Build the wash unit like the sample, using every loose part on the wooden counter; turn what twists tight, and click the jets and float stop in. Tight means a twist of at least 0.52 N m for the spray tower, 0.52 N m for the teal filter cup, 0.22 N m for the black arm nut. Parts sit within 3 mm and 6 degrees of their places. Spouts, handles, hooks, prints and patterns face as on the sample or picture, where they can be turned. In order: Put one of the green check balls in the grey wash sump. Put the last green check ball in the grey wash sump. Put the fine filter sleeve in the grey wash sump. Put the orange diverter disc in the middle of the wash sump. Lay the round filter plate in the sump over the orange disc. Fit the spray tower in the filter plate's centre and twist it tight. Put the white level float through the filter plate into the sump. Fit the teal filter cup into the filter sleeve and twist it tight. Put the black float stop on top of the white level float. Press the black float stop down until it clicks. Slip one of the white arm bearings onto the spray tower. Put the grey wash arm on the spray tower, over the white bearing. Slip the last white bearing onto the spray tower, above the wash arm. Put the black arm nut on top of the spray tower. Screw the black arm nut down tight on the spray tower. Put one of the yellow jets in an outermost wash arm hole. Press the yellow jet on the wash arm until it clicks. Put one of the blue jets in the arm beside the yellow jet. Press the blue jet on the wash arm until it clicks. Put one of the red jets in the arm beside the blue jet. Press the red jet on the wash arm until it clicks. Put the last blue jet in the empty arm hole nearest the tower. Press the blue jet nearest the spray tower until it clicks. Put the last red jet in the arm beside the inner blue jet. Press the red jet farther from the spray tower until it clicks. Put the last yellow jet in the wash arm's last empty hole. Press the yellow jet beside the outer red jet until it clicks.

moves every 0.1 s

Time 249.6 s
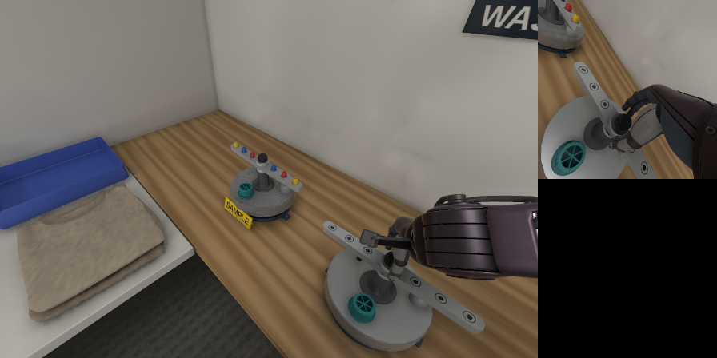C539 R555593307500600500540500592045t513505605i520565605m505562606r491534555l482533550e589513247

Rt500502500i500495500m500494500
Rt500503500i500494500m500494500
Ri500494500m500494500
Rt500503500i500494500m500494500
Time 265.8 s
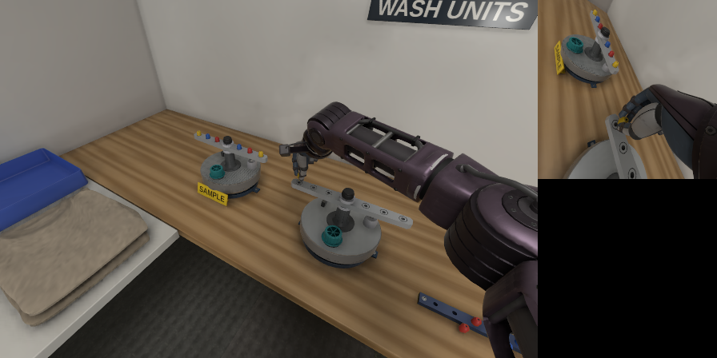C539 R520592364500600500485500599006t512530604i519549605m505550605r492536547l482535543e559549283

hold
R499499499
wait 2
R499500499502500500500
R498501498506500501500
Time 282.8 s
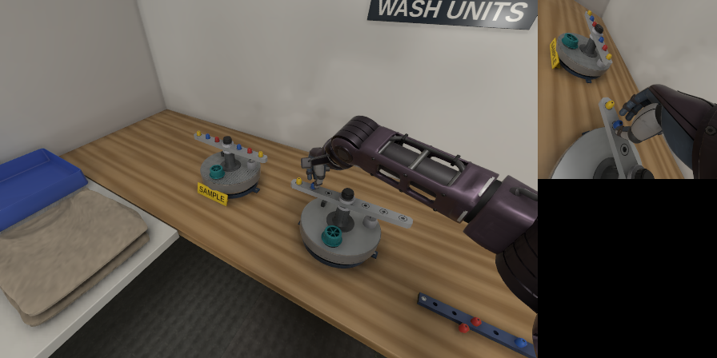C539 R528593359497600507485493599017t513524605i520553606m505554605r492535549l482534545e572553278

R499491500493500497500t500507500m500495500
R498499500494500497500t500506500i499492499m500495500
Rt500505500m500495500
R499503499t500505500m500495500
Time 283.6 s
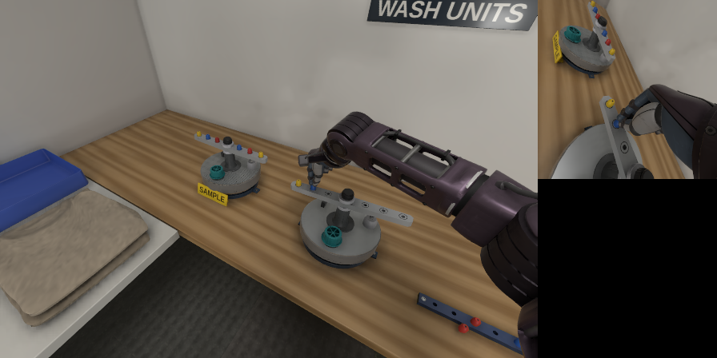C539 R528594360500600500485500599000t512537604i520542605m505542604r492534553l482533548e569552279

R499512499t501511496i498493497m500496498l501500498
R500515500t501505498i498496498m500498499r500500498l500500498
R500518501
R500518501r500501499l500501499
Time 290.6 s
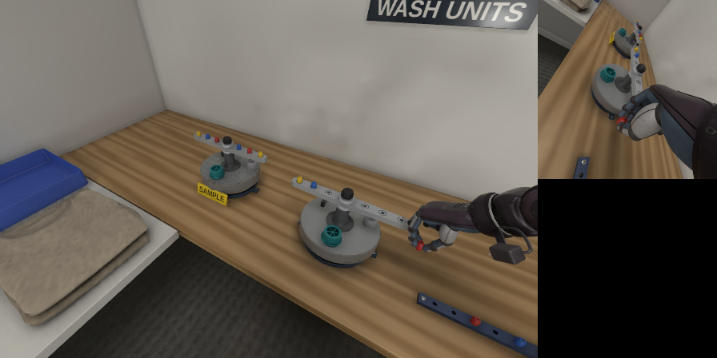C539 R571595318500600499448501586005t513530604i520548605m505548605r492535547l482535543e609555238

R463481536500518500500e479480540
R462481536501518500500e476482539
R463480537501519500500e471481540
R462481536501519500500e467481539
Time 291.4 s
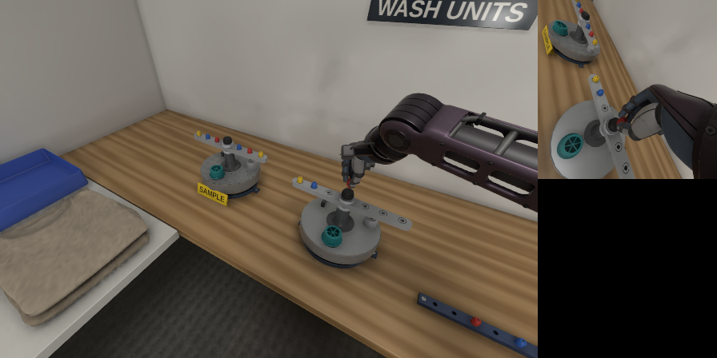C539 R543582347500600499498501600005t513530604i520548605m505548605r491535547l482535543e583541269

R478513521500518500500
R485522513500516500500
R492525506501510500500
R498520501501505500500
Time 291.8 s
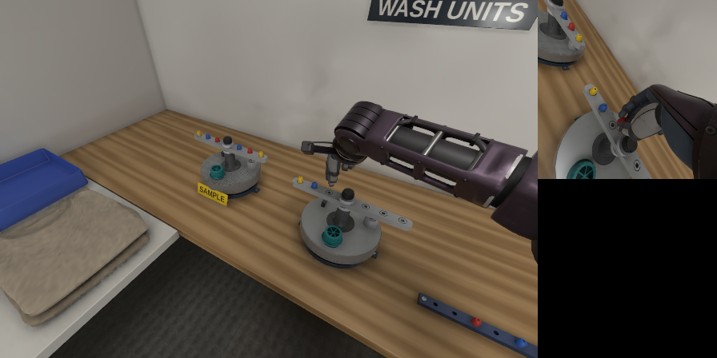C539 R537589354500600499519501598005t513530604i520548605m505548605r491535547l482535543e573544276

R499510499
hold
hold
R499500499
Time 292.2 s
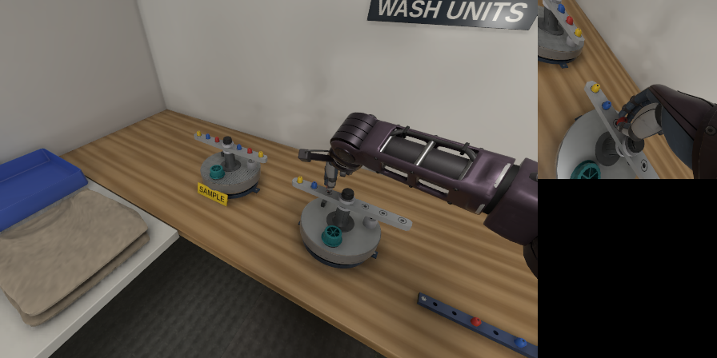C539 R536592354500600500520500598005t513530604i520548605m505548605r491535547l482535543e573545276

R500500499
hold
hold
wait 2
R499500500502500499500
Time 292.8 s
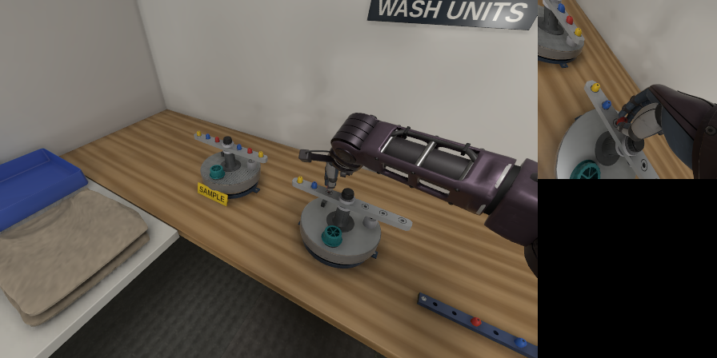C539 R536592354500600500520500598005t513530604i520548605m505548605r491535547l482535543e573545276

R500501500505500498500
R500503500506500499500
R499504500
R499505500e500499500
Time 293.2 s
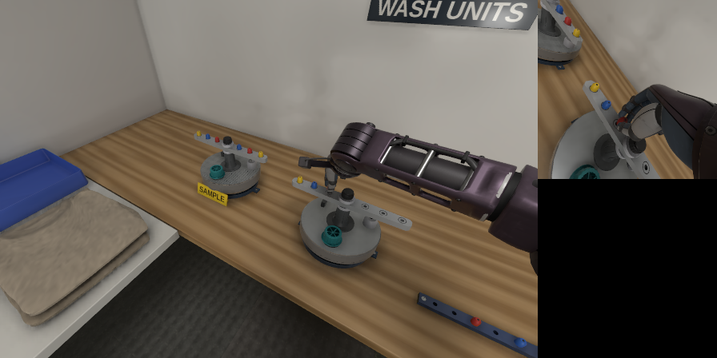C539 R537593354501600506520494598005t513530604i520548605m505548605r491535547l482535543e575546276

R499505499e500500500
R499505499t501515495i498489496r500501500e500501500
R499506499
R499504500
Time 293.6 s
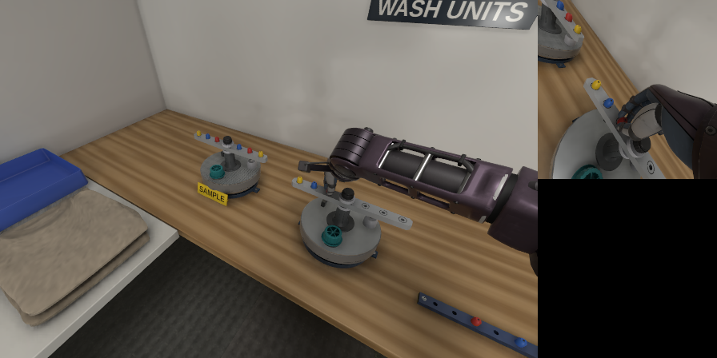C539 R537595354501600506520494598005t513530604i521548605m505548605r491536547l482535543e575546276

hold
R499501499
hold
hold
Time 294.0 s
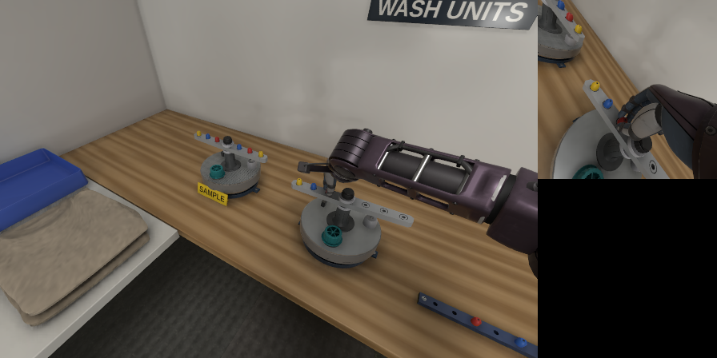C539 R537596354501600506520494598005t513530604i521547605m505548605r491536547l482535542e575547276

hold
Rt501512496i498493497m500494497
R500500500500499499500t500504499i499498499m500498499
Rt500499500i500501500m500501500
R500499499500500500500t500497500i500503500m500503500
R499490499t500495500i500504500m500505500
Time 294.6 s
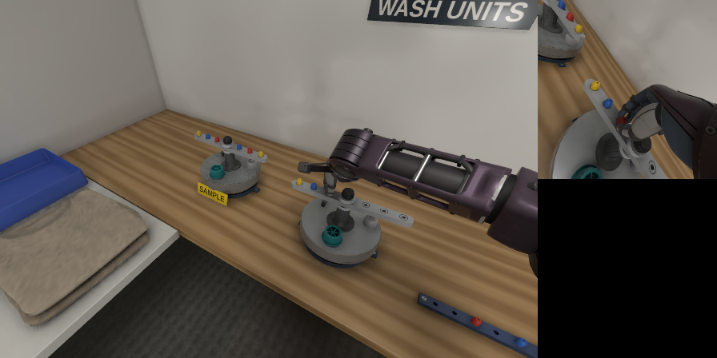C539 R537595354501600506519494598010t513528604i521550605m505550605r491536547l482535542e575547276

R499482499t500503500i499498500m500499500r500498508l500498508
R499484500497500500500t501511498i498494499m500495499r500498507l501498506
R499493501494500501500t502519494i498490497m500491497r500499504l500499503
R499498501495500501500t500504500i500495500m500496500r500500503l500500502
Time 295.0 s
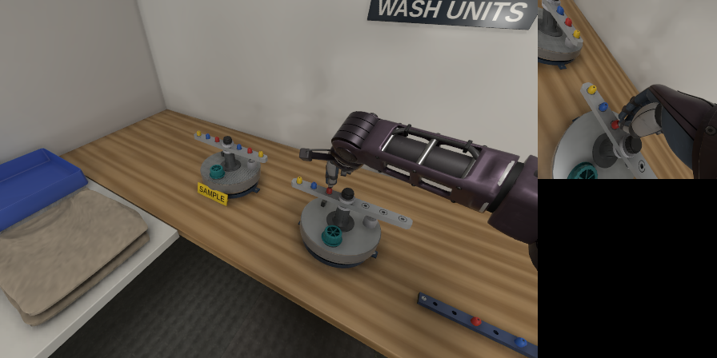C539 R537591354501600502520498598000t513536603i519545604m505547604r492534553l482533548e573544276

R499500500t499499502m500498502l500500502
R499503499i500498501m500499502
R499507499t500502501i500497500m500496501
R498509499t501506498i499496499m500497498
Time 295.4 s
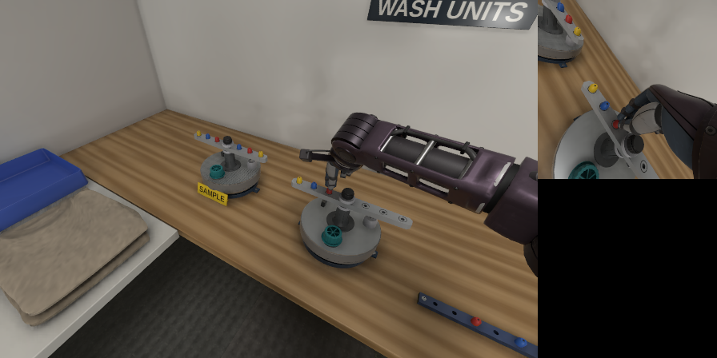C539 R537592354500600500520500598000t512535605i520543606m505544606r492534555l482533550e573545276

R498509499t502513495i498492498m500494497r500500498l500500498
R499509499t502518492i497490496m499492495l501500498
R499511500t501514495i498491497m500493497r500500497
R500515500t501507498i499494498m500497499l501500498
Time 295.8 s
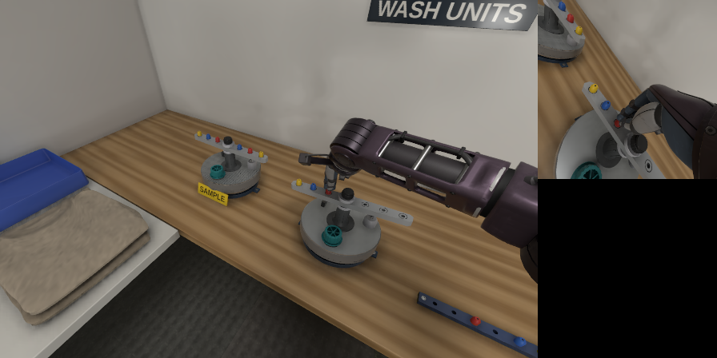C539 R537594355500600501520499598000t513538604i521543606m505542604r492534553l482533548e573546277

R500517501t501506498r500500498
R500517501t500504498i498496498m500498499r500501498
Rt500505498m500497499r500501499l500501499
Rt501508497i497494497m500496498
Rt501510496m500495498r500501499l500501499
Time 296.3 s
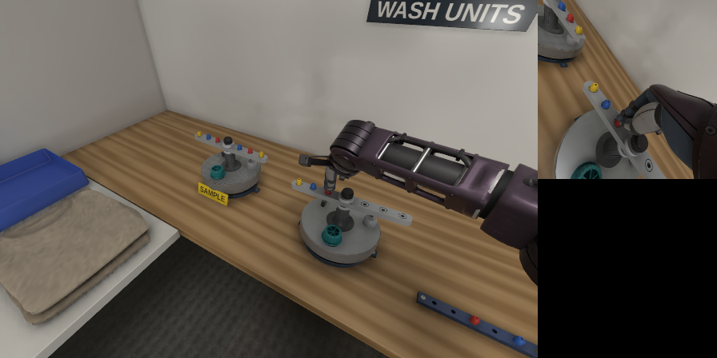C539 R537594355500600502520498598000t513538603i521542605m505542604r492534551l482534546e574547278

hold
Rt501512496i497492497m500494498r500501498l500500498
Rt502513495
Rt502515494i497491496m499493497r500500498l500500498
hold
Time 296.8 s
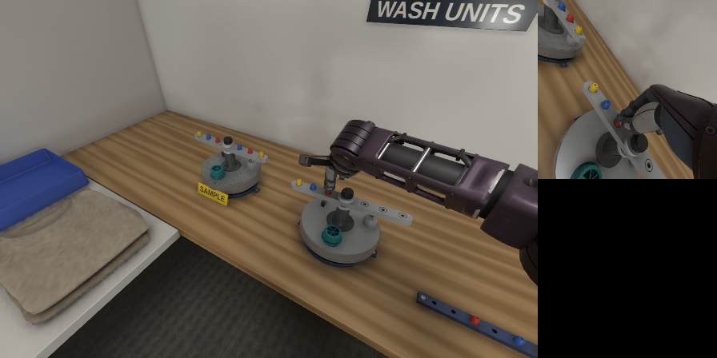C539 R537594355500600502520498598000t513539604i521542606m506541604r492535549l482534544e573547278

R500510501t501508497i498493498m499496499
R501499502t501504499i498497499m500498499l500500501
R503486500498501500500t501502499i499499499m500499499r500500501e501487497
R506473493499503500500t501494501i500506501m501506500r500500503l501499502
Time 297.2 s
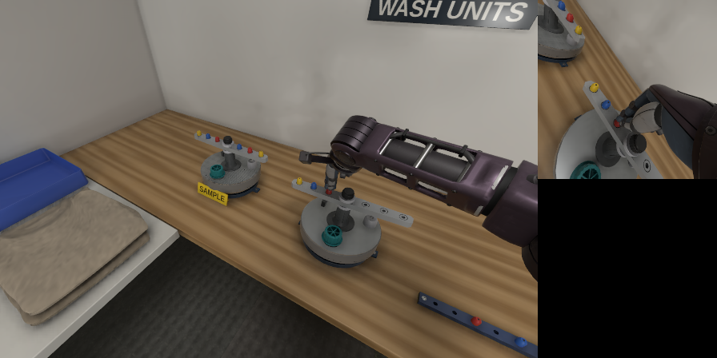C539 R537592354500600500520500598000t512538604i520541605m504542605r492535549l482534544e573545276

R512471479500504500500t501485501i501514501m501514501r500499503l500499504
R522482466500505500500t501483500i501518501m501516500r500498504l500499503e530483477
R529497458500505500500t500486500m500512500r500498503e535481470
R531508456500505500500i499509499m500506500r500499503l500500501e536487467
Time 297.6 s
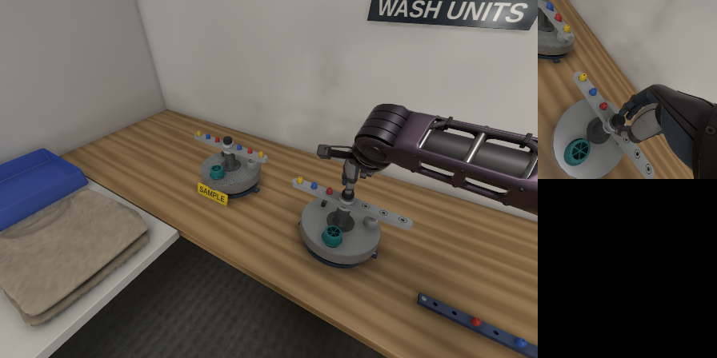C539 R545585343500600500526500597021t513523604i521556606m505557605r492533553l482533548e583537268

R531513456499505500500i499503499l500500501e535495466
R531515457499504500500
R532516458499504500500r500501501l501500501
R533517460499504500500l501500502
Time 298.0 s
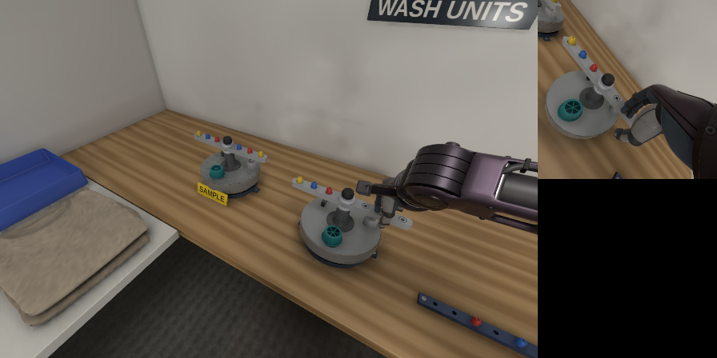C539 R556590327500600500531500595026t512520604i520559605m505559605r492533555l482533549e597537253

R534517462499505500500
R536517463500505500500l500500501e525510459
R537516465500504499500e523509456
R539517466499504499500e520510455
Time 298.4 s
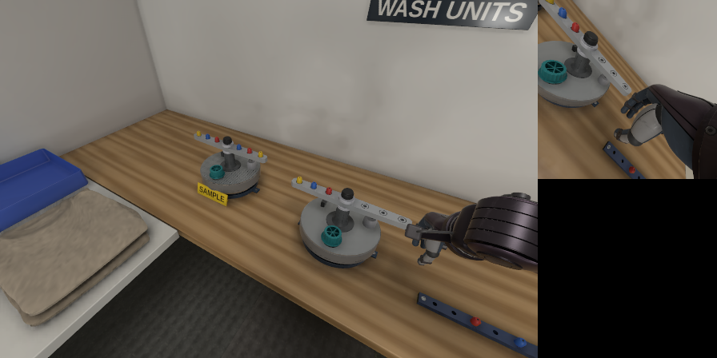C539 R573597310500600501538499593026t512520604i520559605m505559605r492534555l482533550e607542237

R540517469499504500500e516513456
R542517472500505500500
R543517475500504500500
R545517477499504500500
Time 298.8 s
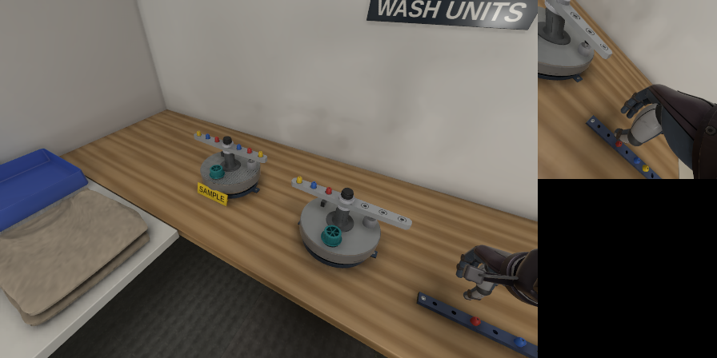C539 R590604299500600500543500590026t512520604i520559605m505559605r492534555l482533550e613547219

R545517478499504500500
R546518479500505499500
R544520481500505499500
R542523482500504499500
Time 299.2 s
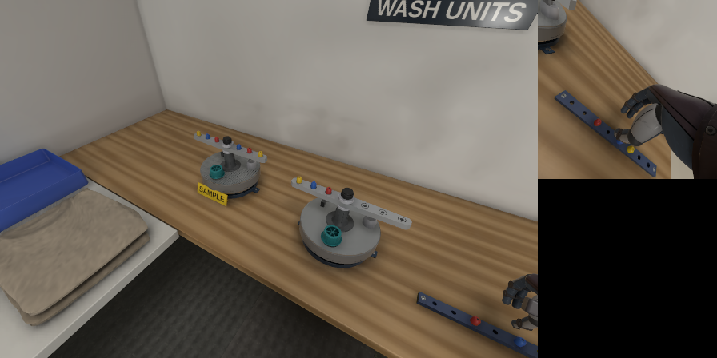C539 R609612290500600500549500587026t512520604i520559605m505559605r492534555l482533550e614553206

R532524486500503500500
R517524492500502500500
R505519497
R500509500500501499500
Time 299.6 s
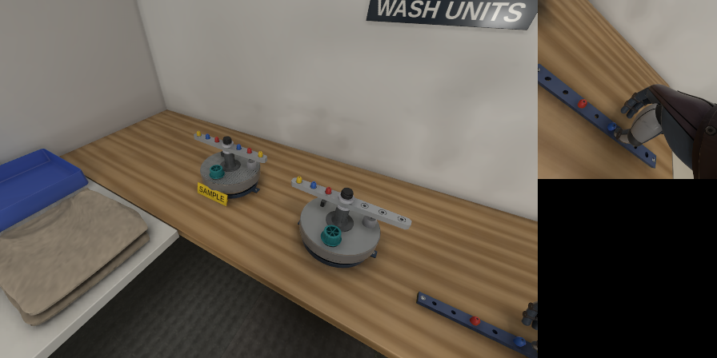C539 R618621286499600500552501586026t512520604i520559605m505559605r492534555l482533550e614557202

hold
hold
hold
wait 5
R499500501
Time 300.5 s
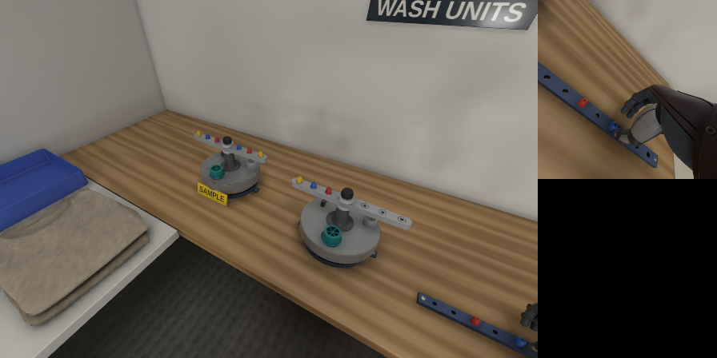C539 R618622286500600500552500585026t512520604i520559605m505559605r492534555l482533550e614557202

hold
hold
hold
R498507500
R498515500
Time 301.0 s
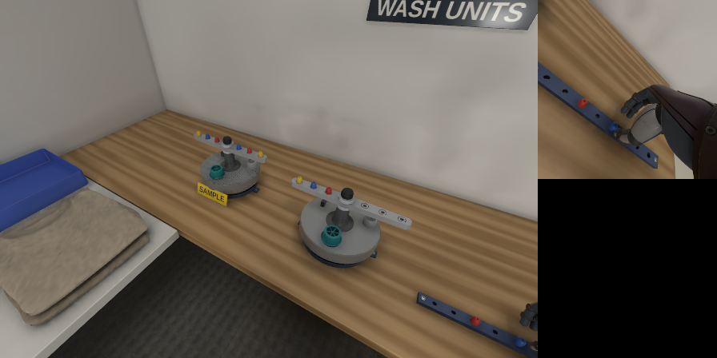C539 R618622287500600500552500585026t512520604i520559605m505559605r492534555l482533550e614557203

R499519500
R500516500t500504500i500496500m500495500
R500510500
Rt500504500i500496500m500495500
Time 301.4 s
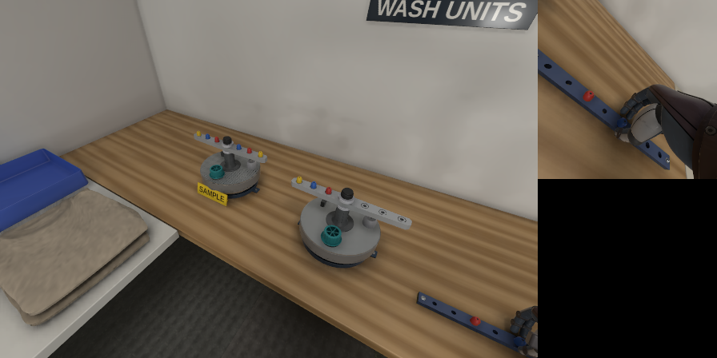C539 R618629286500600500552500585023t512521604i520557605m505557605r492534555l482533550e614560204

Rt500504500i500495500m500495500
Rm500495500
Rt500503500i500495500m500497500
Rt500504500i500495500m500500499
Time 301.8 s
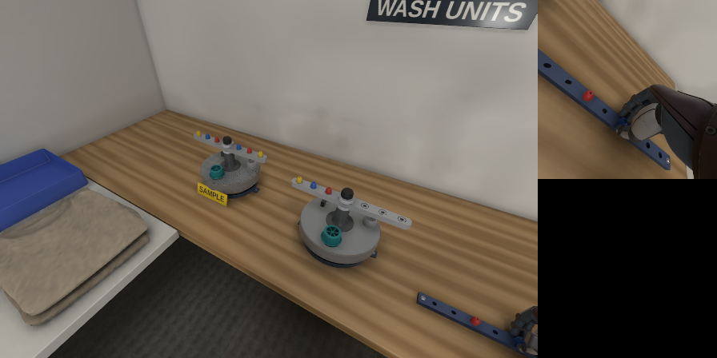C539 R618630287500600500552500585013t513526604i520551605m505552606r492534555l482533550e614560204

Rt500504500i500495500
Rt500502500i500495500
Rt500502499i499498499m500498499
Rt501507498i499497498m500496499r500500499l500500499
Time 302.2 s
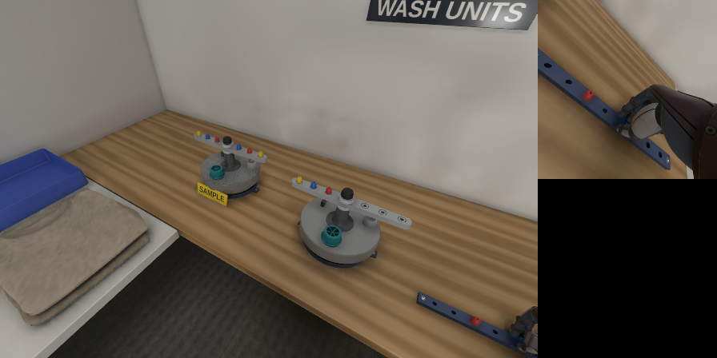C539 R618630286500600500552500585010t512527605i520548606m505552605r492534555l482533550e614560204

Rt502510497i499496498m500495499r500500497l501500498
Rm500496499
Rt502510496i499495498m500496498l501500498
R498492501t501510497i498494498m500496498r500500498l500500498e501493499
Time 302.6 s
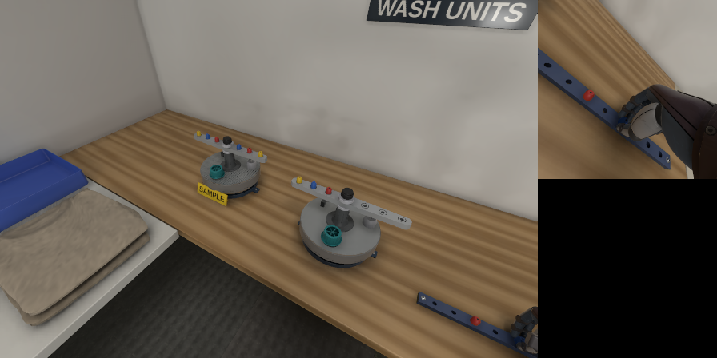C539 R618630286500600500552500585007t513529604i520548605m505550605r492534553l483533548e614560204

R496479502t501511497i498493498m500495498r500500498l500500498
R487469505r500500498l500500498
R473464510r500500498l500500498
R460466515
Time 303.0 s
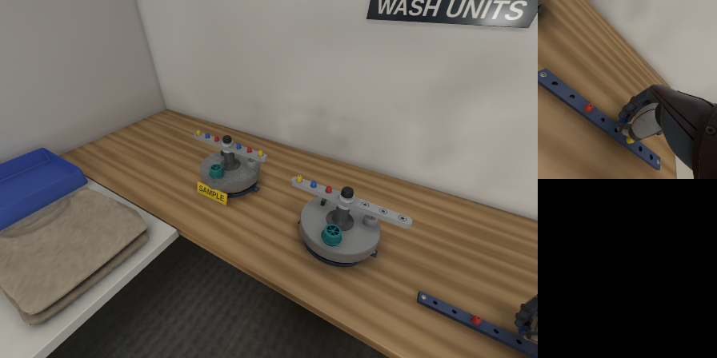C539 R613618289500600500552500585007t512529604i520548606m506550604r492534551l482533546e614555205

R453470519t502511496r500500498l500501498
R450475521t502513495i499493497m499494497
R450478522t502514494i499492496m499493497r499501498e496486540
R451478525t503516494i498491496m499492497l500501499e494484543
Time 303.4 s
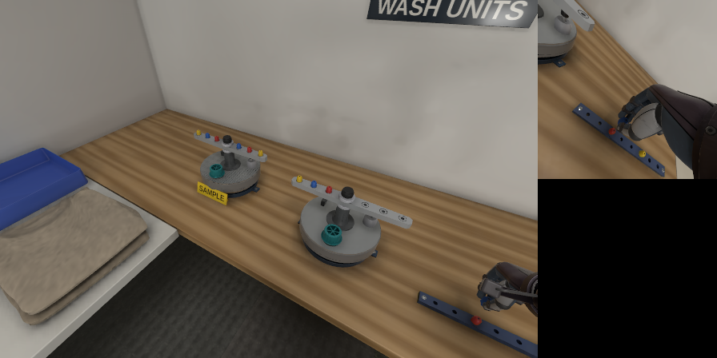C539 R596609295500600500552500585006t512530604i520547605m505550604r492534549l482534544e613550218

R453477529e488478549
R455479533i498492497m500493497r500501499e480468553
R459479536l500501499e475463550
R463478540t502513495i499493497m500495497r500501499e470465547
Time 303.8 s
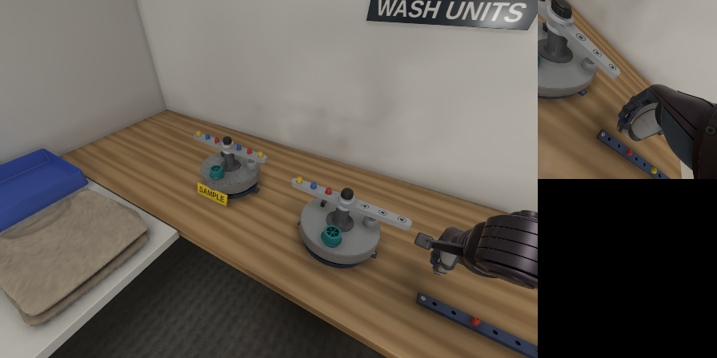C539 R576600309500600499552500585006t513530604i520547605m505549604r492535547l482535543e606539238

R466478543t501511496i499493498m500495498r500501499e468473543
R469479545t501510497i499494498m500496498e468482540
R470480546e468490538
R471482547m500495498e466496537
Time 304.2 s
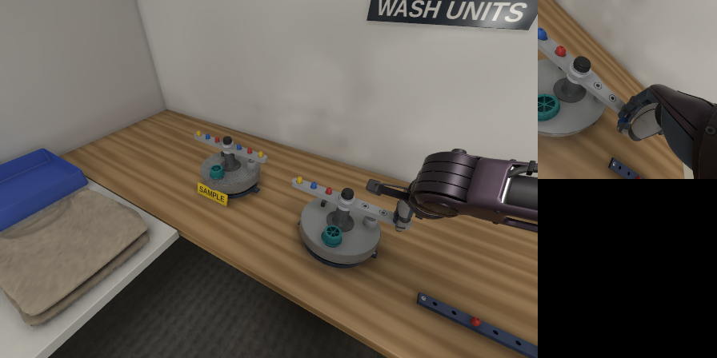C539 R564591327500600499552501585006t513530604i521547605m505549604r492536547l482535542e593531256

R472486546t502512496i498493498m500494498e465501535
R477496538t502514495i498493497m500493497e470505529
R485509523t502516494i498492497
R494515509
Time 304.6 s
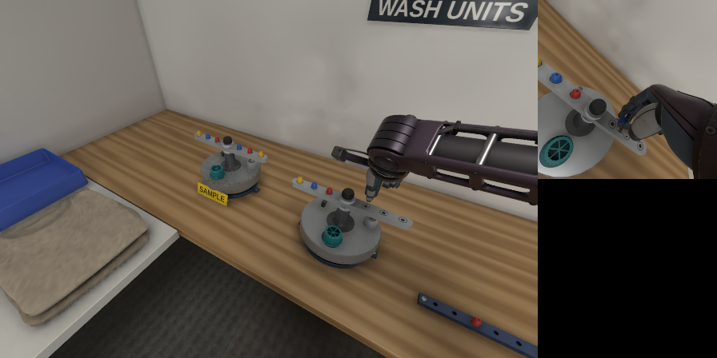C539 R555589342500600499552501585006t513530604i520547605m506549605r492536546l482535542e581532267

Rt502513495i498493497m499494497
Rt502510497i498495498m499495498
hold
hold
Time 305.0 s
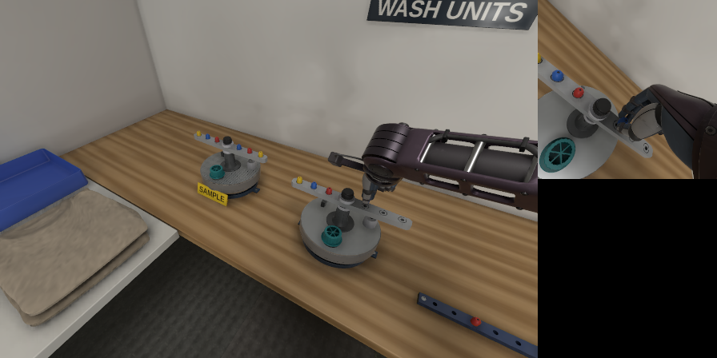C539 R554592343500600500552500585006t513529604i520548605m505549605r492536546l482535542e581534268

R499500500i499494498
hold
hold
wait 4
R500500499
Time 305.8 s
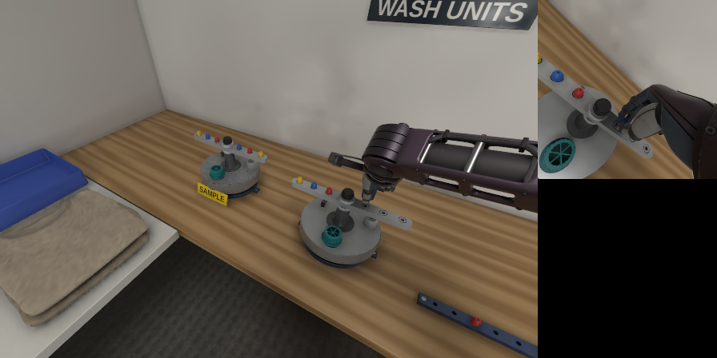C539 R555592343500600500552500585006t513529604i520547605m505549605r492536546l482535542e581534268

R500502499t500511497
R500504499
R499505499
R499505499
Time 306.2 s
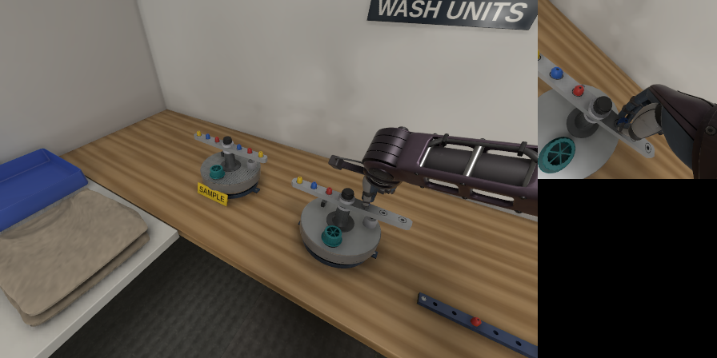C539 R555594343500600500552500585006t512529604i520547605m505549605r492536546l482535542e581535268

R499506499
R499506499
R498505499
R498503500
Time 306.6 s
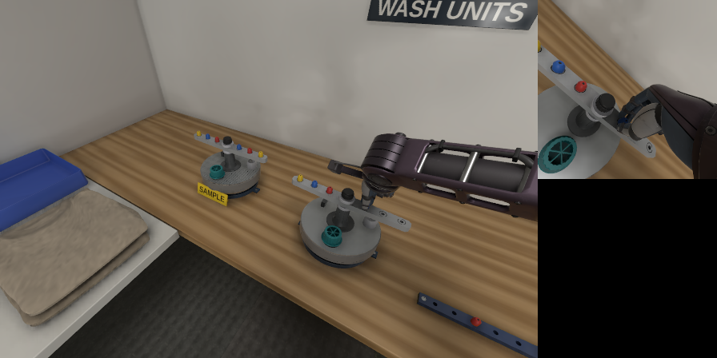C539 R555596343500600500552500585006t512529604i520547605m505549605r492536546l482535542e582536269

hold
R499501500t502513495m500494497
Rt503514494i499493497m500493496
Rt503516494i498492497m500492496
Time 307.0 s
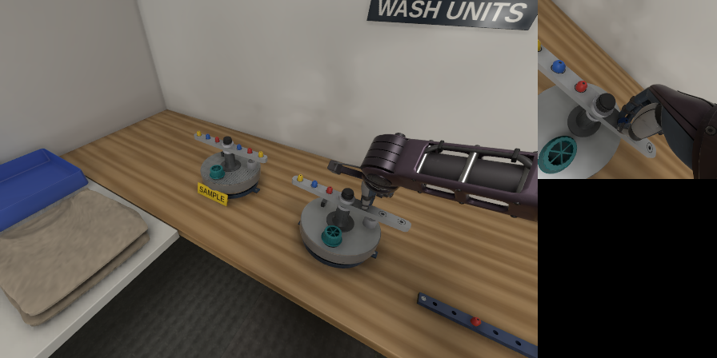C539 R555596343500600500552500585006t512530604i520547605m505549604r492536546l482535542e582536269

Rt501508498i499496499m500496499
Rt499500500i500501500m500500501
Rt500498500i500502500m500502500
Rt500496500i500505500m500504500
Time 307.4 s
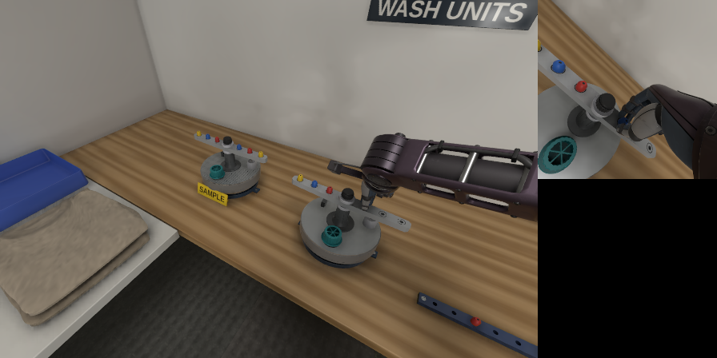C539 R555596343500600500552500585009t512528604i520548605m505550605r492536546l482535542e582536269

R499495500t500496500m500505500
R499484499i500504500
R499480499t501505500i500496500m500496500r500498509l501497508
R498487499i500495500m500496500
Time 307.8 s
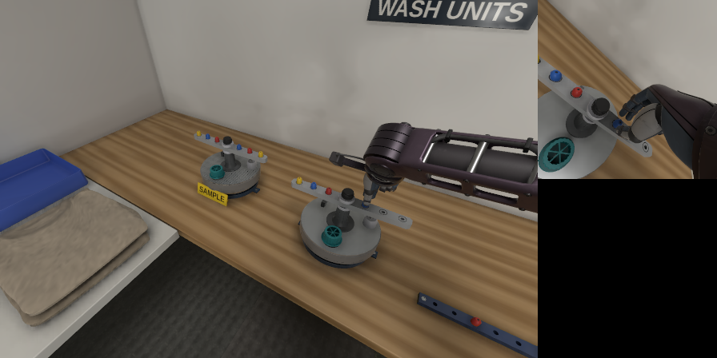C539 R555591343500600500552500585012t512527604i520550605m505552605r492534550l482533546e582534268

Rm500495500
Rt500505500i500495500m500495500l500500502
R499502500t500504500i500495500
R499505499t500504500i500495500m500495500
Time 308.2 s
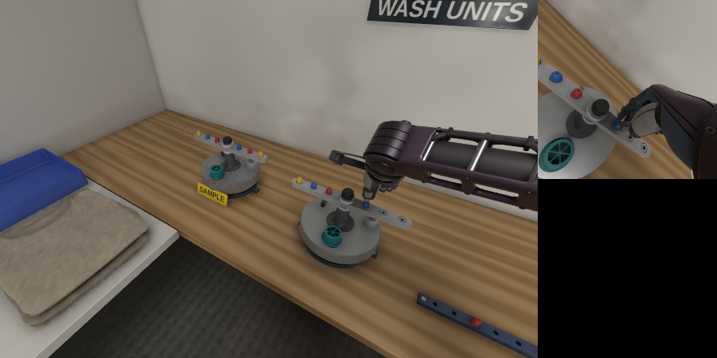C539 R555591343500600500552500585000t513533604i520544606m505547605r492534555l482533550e581534268

R499508499t500504500m500495500
R499509499t500502499i499498499m500499499
R498509500t501509497i498494498m500496498r500500499l500500499
R498511499t502516493i497492496m499495497r500500497l500500498
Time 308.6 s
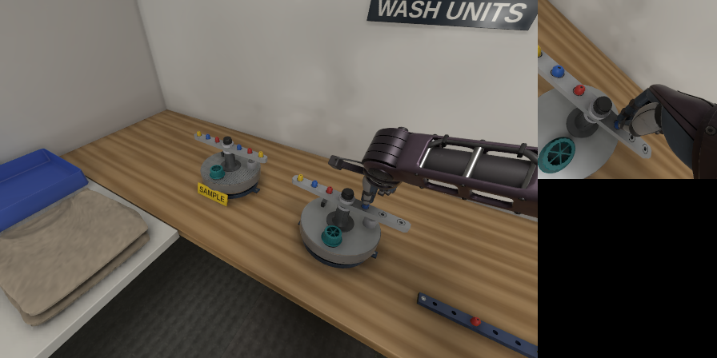C539 R555594343500600500552500585000t512535604i520542605m505542603r492534555l482533550e582536269

R498513499t502518493i497491497m499493498l501500498e499504502
R499516500l501500498e499504502
R500517500m500496499r500500498l501501498
Ri499491496r500500498
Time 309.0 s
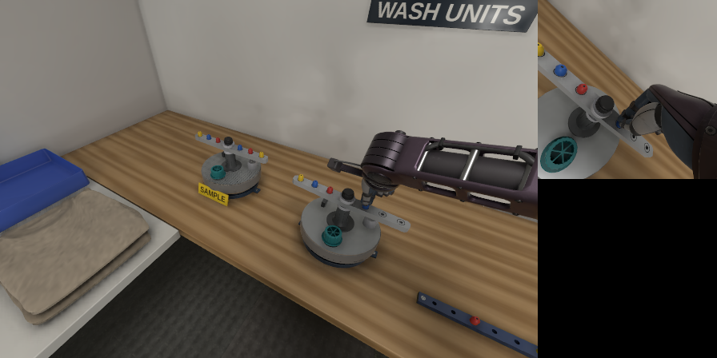C539 R555594344500600501552499585000t512537603i518542605m504540602r492534552l483533547e582536270

Rt503513495i499492497m500497500r500500498l500500498
Rt502514494r500500498l500500498
Rt502515493i498493497m500497500r500500498
hold
Rr500501498l500501498
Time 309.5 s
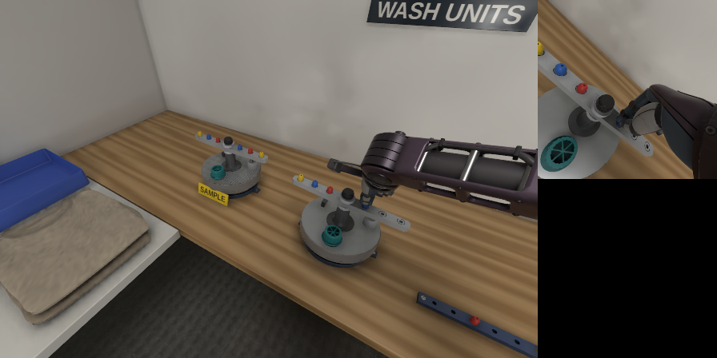C539 R555595344500600501552499585000t513538603i521539605m505539601r492534549l482534544e582536270

Rt502512495i497494497m500499500
Rt501506498i498497499m500501502l500501499
R501513502t501504499i498498499m500502502r500501501l500500501
R501504502
R502492501t501506498m500501502r500500501
R507483495t501501499i500502500m501505502r500500502l500500501
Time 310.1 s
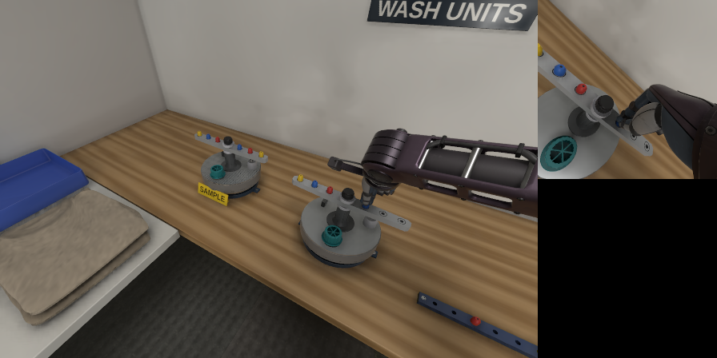C539 R555593343500600500552500585000t512536604i520540605m505541603r492535549l482534544e582535268

R514477486t500491500i501511501m501512502r499500503l501498502
R524484474t500485501i501516502m501516502r500499503l500499505
R532497466t500485501i501516500m500514501e531494467
R536507463i500511499r500500502e533499463
